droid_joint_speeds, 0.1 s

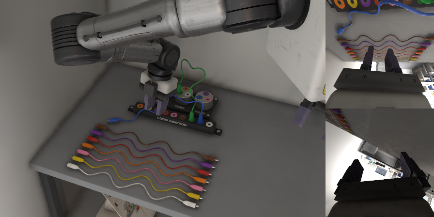R joints -31 5 -15 124 41 -103 33, 126 -67 983, -36 61 -71, -31 -79 -53, 94. L joints 53 51 -100 103 57 -72 10, 372 299 954, -12 16 -98, -80 -61 -1, 31. Torso joints 681. Base. Camera -582 568 1827, 71 -22 -66, -29 -96 0

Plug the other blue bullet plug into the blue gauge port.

[0.00, 0.00, 0.00, 0.00, 0.00, -0.01, 0.00, 0.00, 0.27, -0.23, -0.33, -0.49, -0.02, -0.34, -0.93, 0.67, -0.001, 0.000, 0.000, 0.00]
